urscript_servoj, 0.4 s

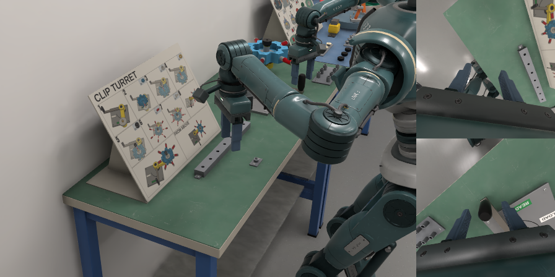R joints 97 54 -106 121 -92 79 -95, 380 -206 91, -1 -1 -100, 31 95 -1, 62. L joints 108 97 -96 125 -85 101 -101, 301 417 181, 0 0 -100, 77 -64 0, 55. Torso joints 415. Base. Camera -219 1357 798, 46 -74 -50, -85 -53 1
servoj([1.6892, 0.9409, -1.8499, 2.1160, -1.6020, 1.3864, -1.6581]) # right
rq_move(112) # right
servoj([1.8802, 1.7002, -1.6750, 2.1846, -1.4899, 1.7580, -1.7658]) # left
rq_move(127) # left
set_torso([0.415])
set_base([0.000, 0.000, 0.0000])

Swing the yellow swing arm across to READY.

servoj([1.8300, 0.9520, -1.7799, 2.1178, -1.4288, 1.5022, -1.6821]) # right
servoj([1.8814, 1.6993, -1.6732, 2.1841, -1.4881, 1.7603, -1.7650]) # left
set_torso([0.413])
set_base([0.000, 0.000, 0.0001])
